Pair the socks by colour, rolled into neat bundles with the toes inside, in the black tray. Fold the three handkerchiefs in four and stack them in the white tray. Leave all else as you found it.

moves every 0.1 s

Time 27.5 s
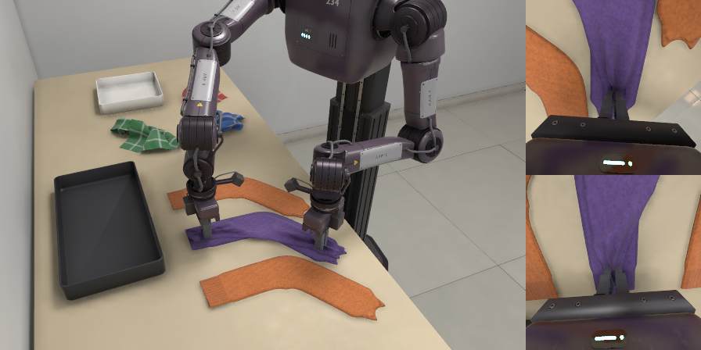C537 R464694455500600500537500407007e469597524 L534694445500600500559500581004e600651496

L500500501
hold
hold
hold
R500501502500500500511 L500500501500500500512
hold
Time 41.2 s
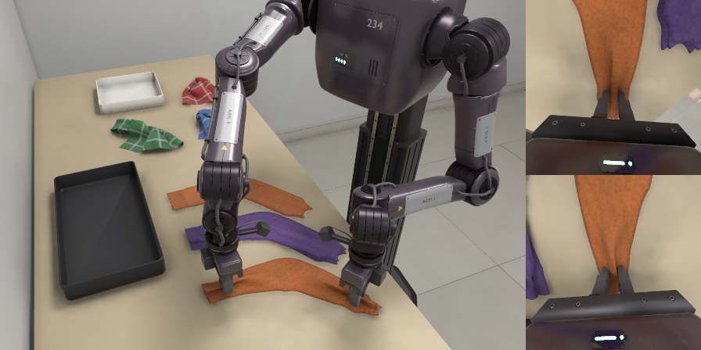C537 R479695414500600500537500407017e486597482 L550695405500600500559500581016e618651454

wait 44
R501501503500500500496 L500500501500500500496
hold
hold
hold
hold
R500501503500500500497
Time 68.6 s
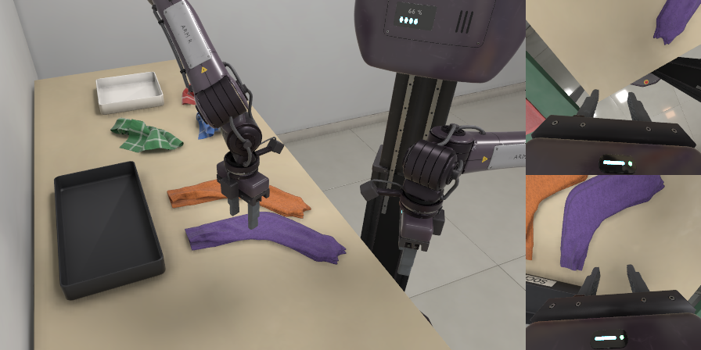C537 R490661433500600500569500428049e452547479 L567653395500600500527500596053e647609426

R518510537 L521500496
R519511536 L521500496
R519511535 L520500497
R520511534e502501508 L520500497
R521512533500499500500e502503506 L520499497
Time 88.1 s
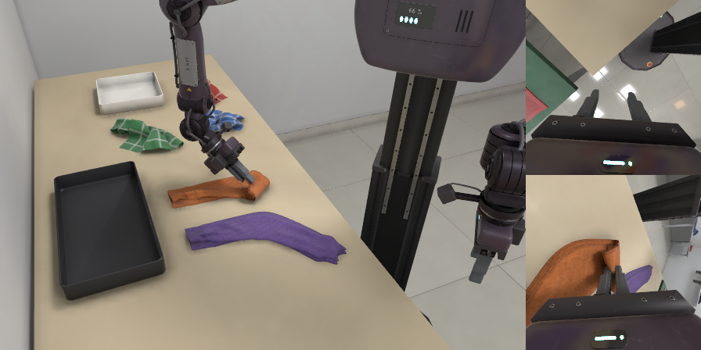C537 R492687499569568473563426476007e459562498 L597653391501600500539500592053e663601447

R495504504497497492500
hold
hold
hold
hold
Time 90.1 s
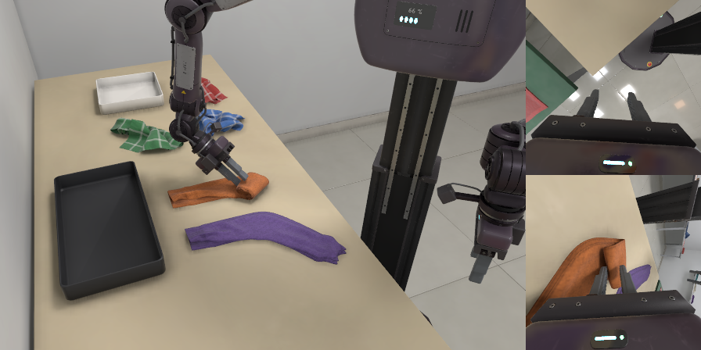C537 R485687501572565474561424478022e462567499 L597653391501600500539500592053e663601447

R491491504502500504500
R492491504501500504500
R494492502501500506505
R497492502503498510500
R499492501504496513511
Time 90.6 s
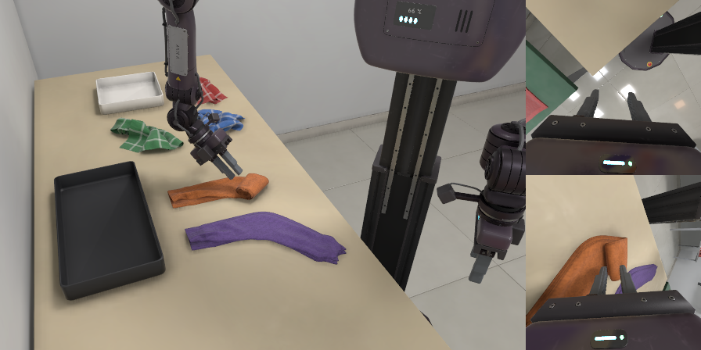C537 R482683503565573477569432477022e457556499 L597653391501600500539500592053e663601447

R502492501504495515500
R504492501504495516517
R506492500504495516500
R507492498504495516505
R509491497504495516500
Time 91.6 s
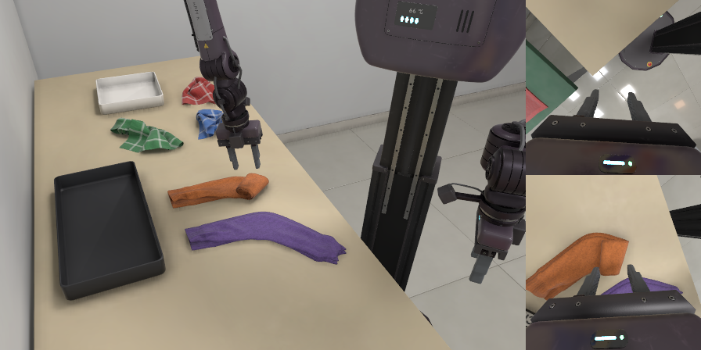C537 R489675500517598497597483485050e459533509 L597653391501600500539500592053e663601446

hold
hold
R505502499502503506500
R510505498504506511500
R511506497504508513500
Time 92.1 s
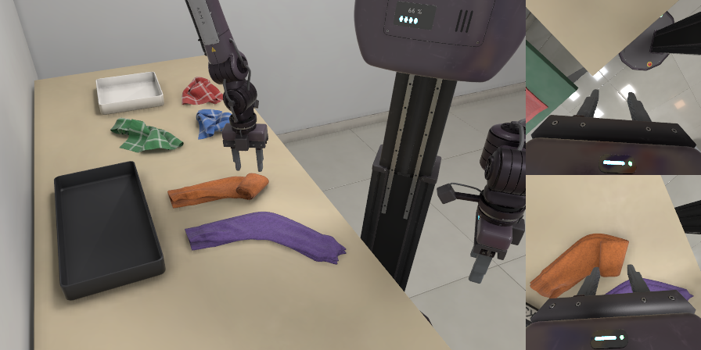C537 R491676499507600500598494479050e458535507 L597653391501600500539500592053e663601447

R509506497504508513500
R508507499504508513500
R507508499504508513500
R506508499504507513500e500528489
R504507500504507514500
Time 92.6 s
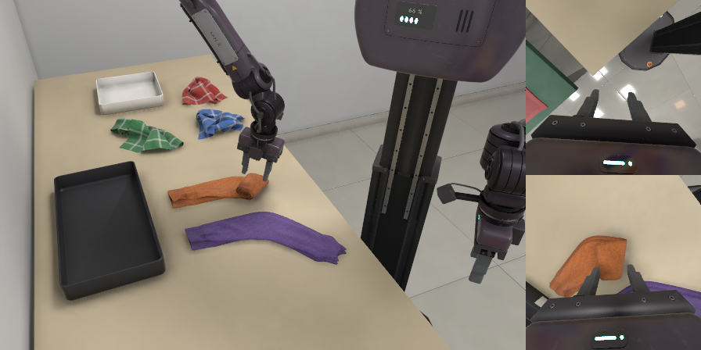C537 R494681498482598508592520465050e457549501 L597653391501600500539500592053e663601446

R503507502505508514500
R501508500504507512500
R500510500502504507500
R501511501
R501512501500500501500
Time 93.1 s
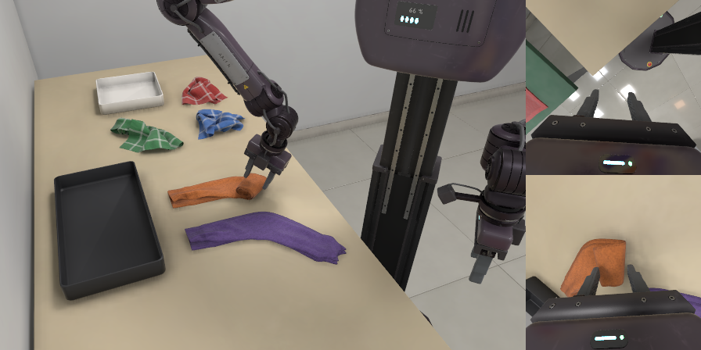C537 R495686498469594515584534459050e458561496 L597653391501600500539500592053e663601446

R501513501
R501513500
R501511500
R501508500
R501506501500500500497
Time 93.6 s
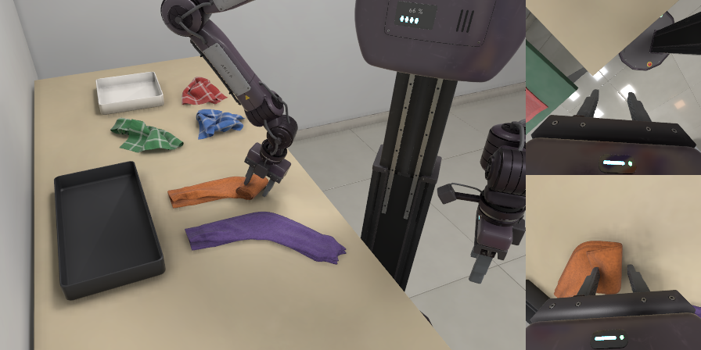C537 R494693498469594515584534459050e460567494 L597653391501600500539500592053e663601446

R500503501501500502500
R499501502502500503500
R498501502502500505500
R497502503503500506500
R496502503503500506497
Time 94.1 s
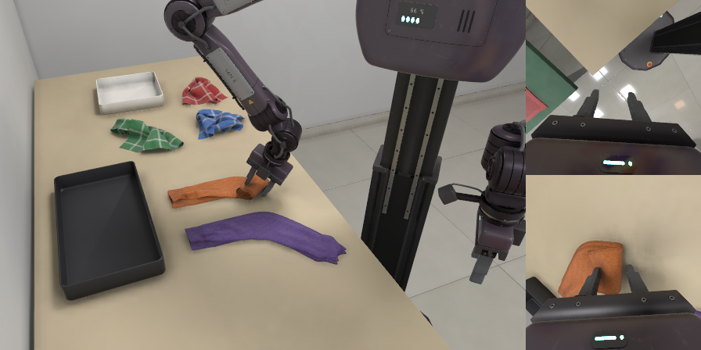C537 R494692499463591518582541460044e461569493 L597653391500600500539500592053e663601446

R495502504503500507500
R494502504504500508497
R492503505505500509500
R493503504504500509497
R491504505504500509500
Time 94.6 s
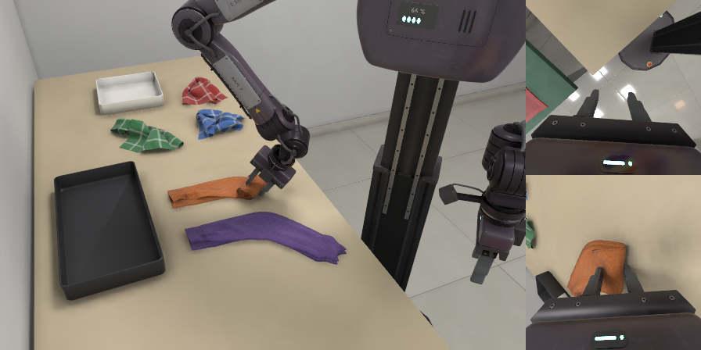C537 R494692499452584524576554463038e464574494 L598653390500600500539500592053e663601446

R492505505503500506497
R491506505
R492505505501500501497
hold
R494505504500500502497
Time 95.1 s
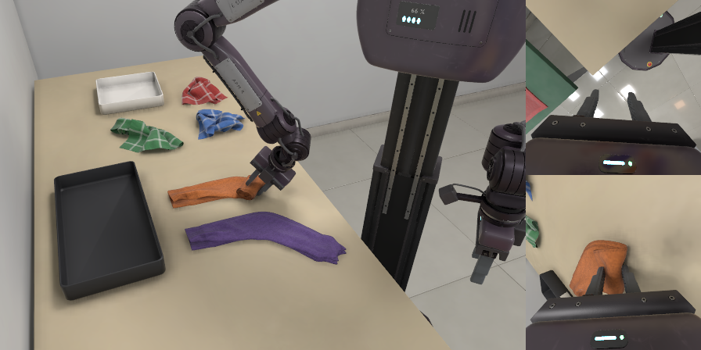C537 R493692499450583525574556463031e466576495 L598653390500600500539500592053e663601446

hold
R496504503501500501497
hold
R496503503500500501497
hold
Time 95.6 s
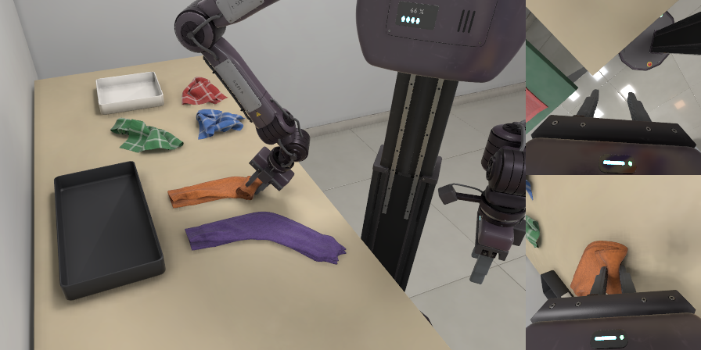C537 R492693500449582525574557463021e466576495 L597653391500600500539500592053e663601446

R498502502500500500497
hold
R499501501500499500497
hold
R501501500500500500497
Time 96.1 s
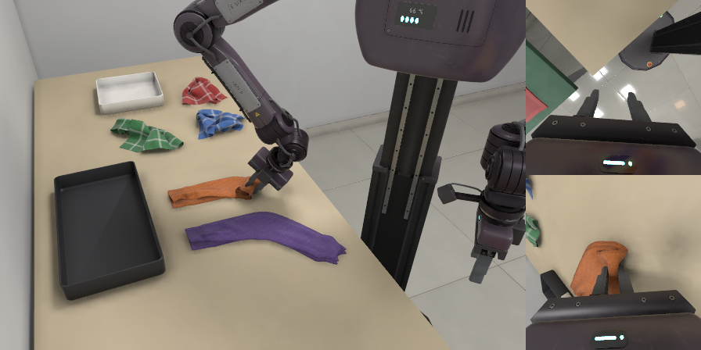C537 R491693500449582525574557464015e466576495 L597653391501600500539500592053e663601446

hold
R502500501500500500497
hold
hold
R501501500
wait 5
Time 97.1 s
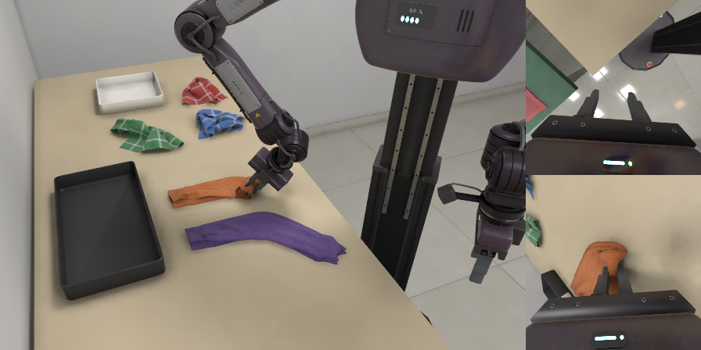C537 R491693500448582525573558464014e466576495 L597653391501600500539500592053e663601446

R502500500499500499500
R502497499497499495500
R502493499496498490500e485481490
R502492500495498488500
R501492501494498488500
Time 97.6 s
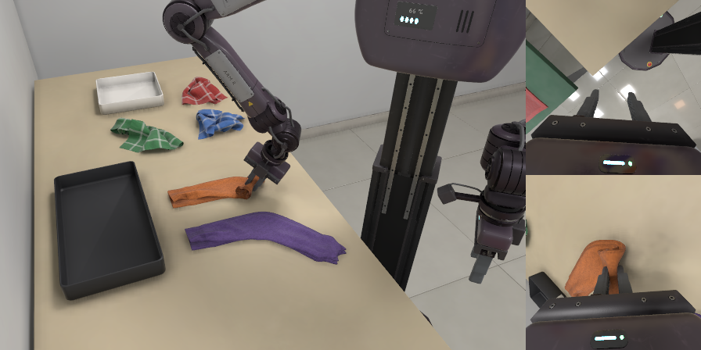C537 R491691500460590518582544463013e461570492 L597653391501600500539500592053e663601446

R501492502494498488500
R501492501495498488500e493474514
R500493501496495487500e495472519
R497494502496492486500e496472517
R496494502496491485500
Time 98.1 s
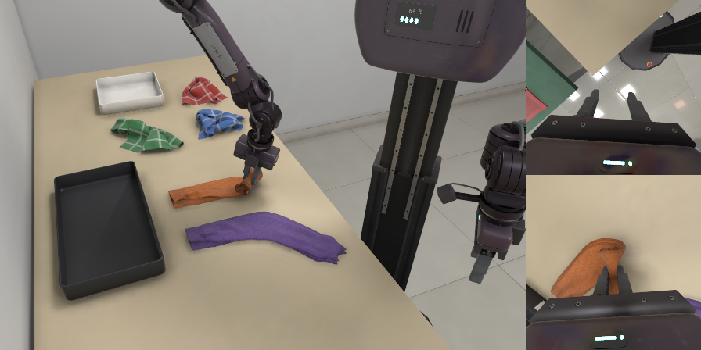C537 R490687501483598508593519469013e457555499 L597653391501600500539500592053e663601446

R495493501496491485500
R494493502496491485500
R493494503496492486497
R493494502497492486500
R492495502497491485500
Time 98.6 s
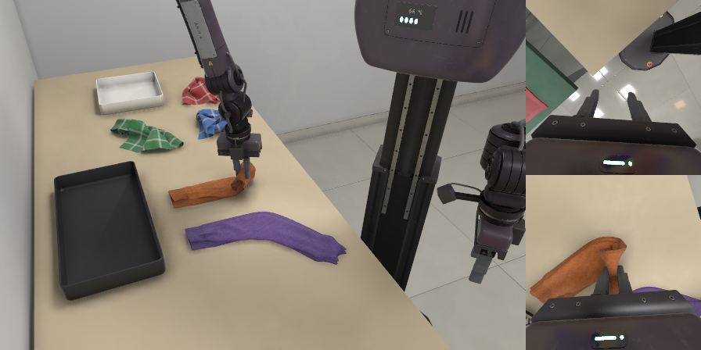C537 R486684502510600501598490485013e457543504 L597653391501600500539500592053e664601446

R493496502496491485500
R493497501497491486500
R493498501499491486500
R493499500500492487500
R493500500501492488500
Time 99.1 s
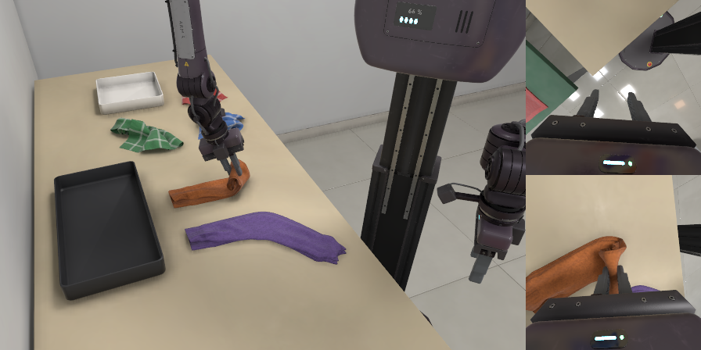C537 R481683502535593501593465501013e457541504 L597653391501600500539500592053e664601446

R492501500502492488500
R491502500502492488500
R491502500501491488500
R491502500501491488500
R492502500502492488500
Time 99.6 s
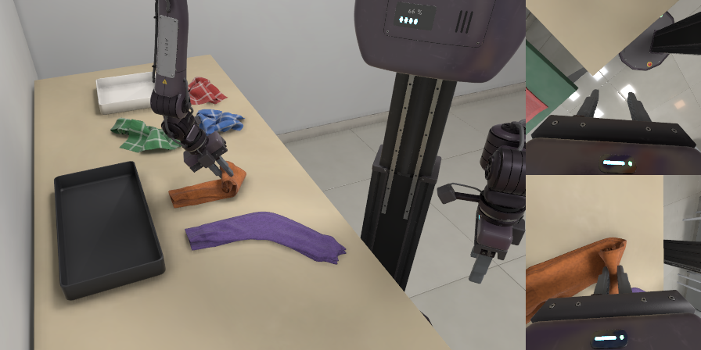C537 R475684502555583511581444514013e456549498 L597653391501600500539500592053e664601446

R492502500502491488500
R492503500502491488500
R493504499502493489500
R493504499502495491500
R493504500503496492500
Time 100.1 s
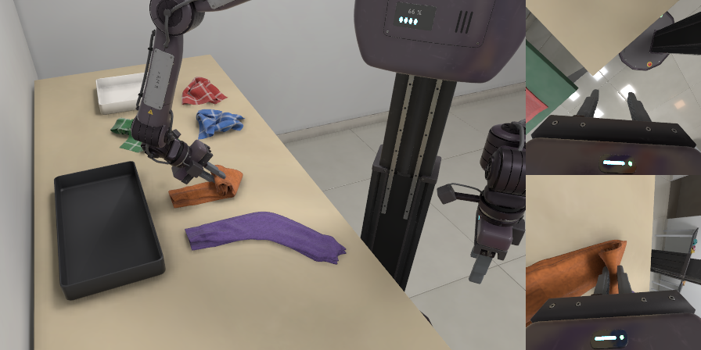C537 R470686502569569522566428521013e457564485 L597653391501600500539500592053e664601446

R494505499503496492500
R496503498502497495500
hold
hold
hold
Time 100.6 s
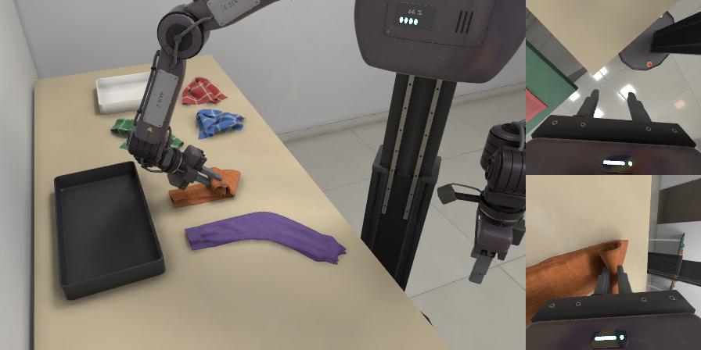C537 R468688501572564526560423522013e460573477 L597653391501600500539500592053e664601446

hold
hold
R502502501
R503504502499500500503
hold
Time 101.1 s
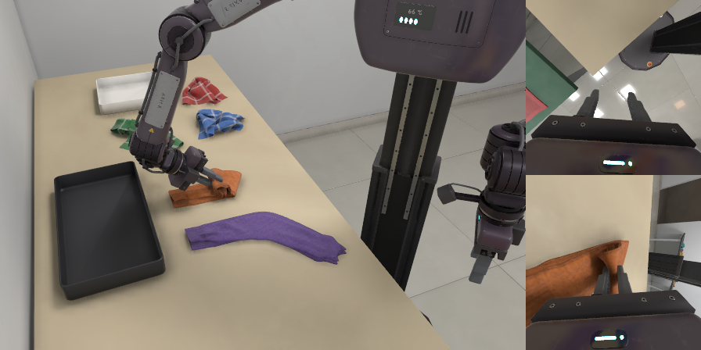C537 R469689501572564526560423522013e461574477 L597653391501600500539500592053e664601446

R500498501500500500517
R499496500
R499496500
R500497500
R500497500
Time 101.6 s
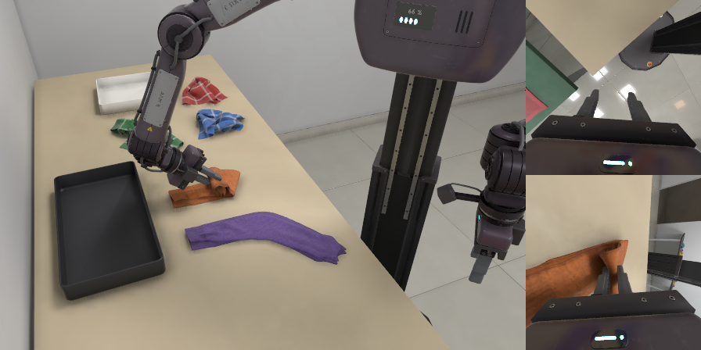C537 R468688501572564526560423522020e461573477 L597653391501600500539500592053e664601446

R500497500
R499498499
R497497499499500502500
R495495498499500504500
R492492497499500505500
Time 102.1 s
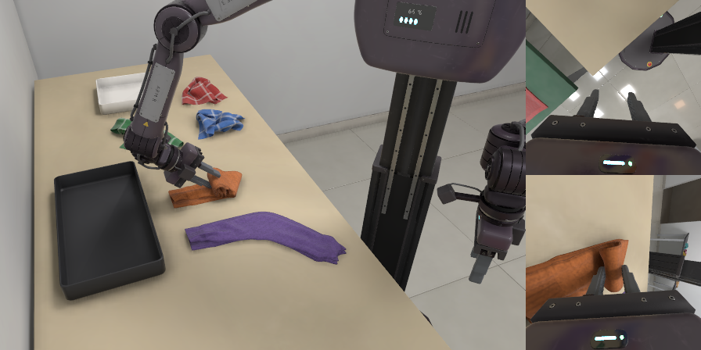C537 R466686500570566525563425522030e459570478 L597653391501600500539500592053e664601446

R491491497498500504500
R493491498498500504500
R495491498498500505505
R497492500497500509500
R499493500495500513510
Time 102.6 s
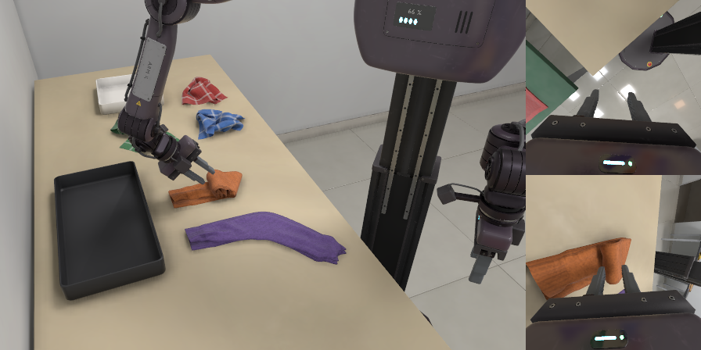C537 R462682499560577522572436526030e455559486 L597653391501600500539500592053e664601446

R501493501494500516500
R502492500494500516513
R503492501494500516500
R505492501494500516505
R507492501494500515500
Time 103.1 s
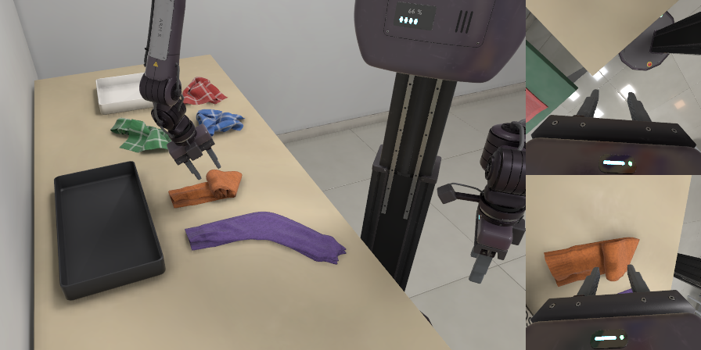C537 R463678499534593512588464532050e456541503 L597653391501600500539500592053e664601447

R508492502494500515505
R510491504495500516500
R512491505495500516505
R514491505494500515500e509485515
R514491506494500514500e508489512
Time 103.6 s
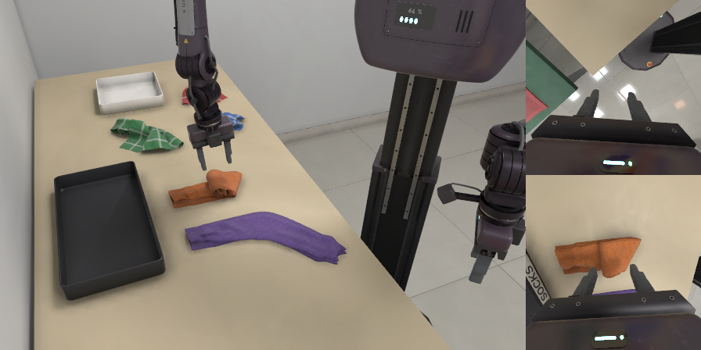C537 R469673501505600502594494534060e461530512 L597653391501600500539500592053e663601446

R509493503496500509500e504494505
hold
hold
R500500499500500500500
R501500500
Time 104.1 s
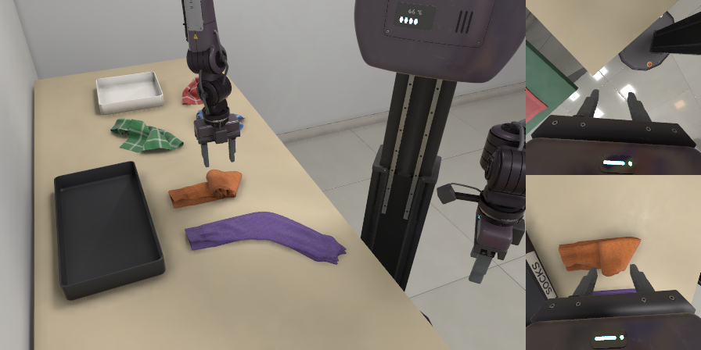C537 R470672502500600500594500534060e462528513 L597653391501600500539500592053e664601446

R502501500500500501506
R506506502498501505500
R510512502496501510513
R510514503496501512500
R509513503496502512506
